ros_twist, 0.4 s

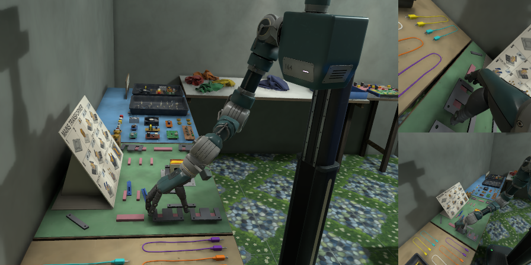R 511 -22 33, 0 -1 -100, 96 -28 0, 96, tips 15 -10 124, 21 103 125, 4 103 125, -13 104 121, -27 101 104. Base. Camera 897 803 644, -47 -81 -35, -88 48 7

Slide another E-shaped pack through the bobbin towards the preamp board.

twist: {linear: {x: 0.002, y: 0.002, z: -0.030}, angular: {x: 0.00, y: 0.00, z: 0.00}}
gripper: {position: 0.096}
thumb: {thumb_x: 0.000, thumb_y: 0.000, thumb_z: 0.000}
index: {index_x: 0.000, index_y: 0.000, index_z: 0.000}
middle: {middle_x: 0.000, middle_y: 0.000, middle_z: 0.000}
ring: {ring_x: 0.000, ring_y: 0.000, ring_z: 0.000}
little: {little_x: 0.000, little_y: 0.000, little_z: 0.000}
cmd_vel: {linear: {x: 0.000, y: 0.000}, angular: {z: 0.000}}
